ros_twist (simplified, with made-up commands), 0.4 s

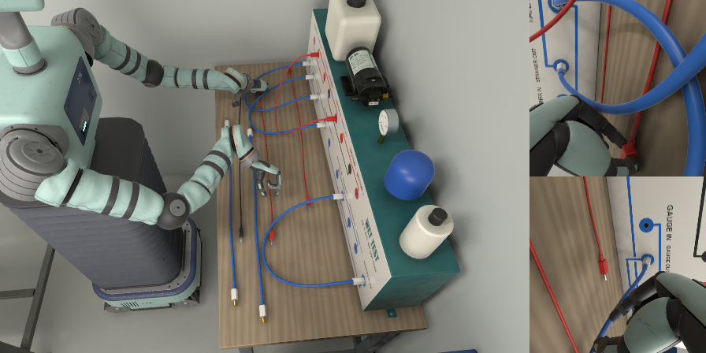R 552 -114 67, 1 -62 -78, 100 -4 5, 12, tips 13 22 105, 13 57 106, 5 36 62. L 556 406 12, 2 62 -79, -100 -2 -5, 5, tips 12 -26 104, 13 -51 105, 5 -36 62. Base. Camera 484 -701 1011, 5 57 -82, 100 -8 0

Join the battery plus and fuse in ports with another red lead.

right_twist: {linear: {x: 0.000, y: 0.000, z: 0.000}, angular: {x: 0.00, y: 0.00, z: 0.00}}
right_gripper: {position: 0.012}
right_thumb: {thumb_x: 0.000, thumb_y: 0.000, thumb_z: 0.000}
right_index: {index_x: 0.000, index_y: 0.000, index_z: 0.000}
right_middle: {middle_x: 0.000, middle_y: 0.000, middle_z: 0.000}
left_twist: {linear: {x: 0.000, y: 0.000, z: 0.000}, angular: {x: 0.00, y: 0.00, z: 0.00}}
left_gripper: {position: 0.000}
left_thumb: {thumb_x: 0.004, thumb_y: -0.010, thumb_z: -0.002}
left_index: {index_x: 0.004, index_y: 0.013, index_z: -0.004}
left_middle: {middle_x: 0.000, middle_y: 0.000, middle_z: 0.000}
cmd_vel: {linear: {x: 0.000, y: 0.000}, angular: {z: 0.000}}
